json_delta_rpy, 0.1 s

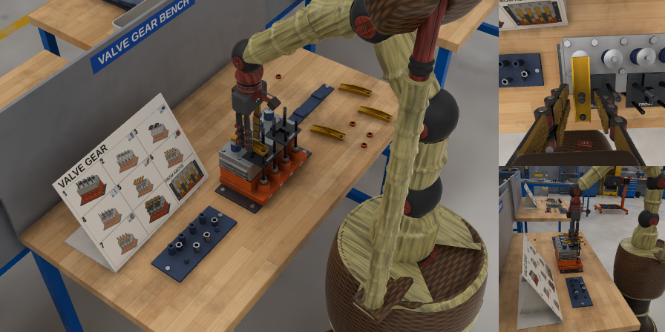R 510 52 218, 0 -1 -100, 16 -99 1, 39. Base. Camera -424 941 1451, 50 -47 -72, -70 -71 -2

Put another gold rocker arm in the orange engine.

{"arm": {"position": {"x": -11.6, "y": -6.8, "z": 3.4}}}
